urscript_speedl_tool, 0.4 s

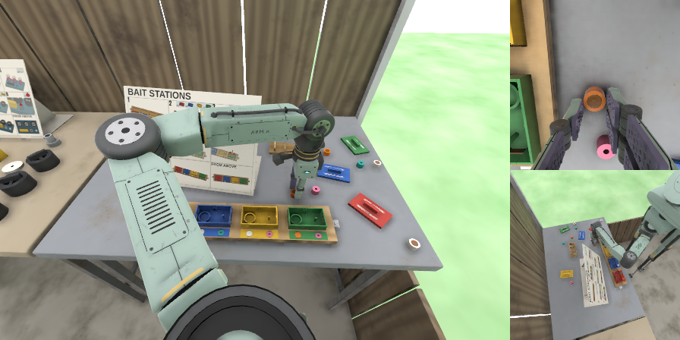R 132 489 394, 0 100 0, 3 0 100, 26. Base. Camera 523, 0 72 70, 100 0 0

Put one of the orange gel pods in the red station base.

speedl(in_tool([0.000, 0.000, -0.016, 0.00, 0.00, 0.00]), a=5)
rq_move(212)
set_base([0.000, 0.000, 0.000])
